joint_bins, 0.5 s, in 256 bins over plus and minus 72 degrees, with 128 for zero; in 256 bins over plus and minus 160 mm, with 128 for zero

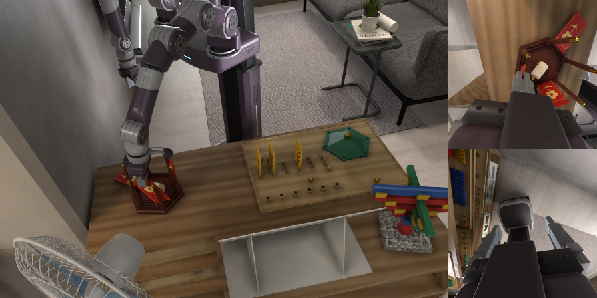R joints -14 25 35 118 1 1 13, 329 -117 170, 0 -1 -100, 0 -100 1, 94. L joints 22 58 22 52 13 45 -74, 577 369 161, 11 -13 -99, -68 -73 2, 3. Torso joints 788. Base. Camera 769 1152 996, -40 -60 -70, -77 63 -10

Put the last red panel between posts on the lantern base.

128 128 128 128 128 128 128 255 127 123 131 133 129 125 128 0 128 128 128 128
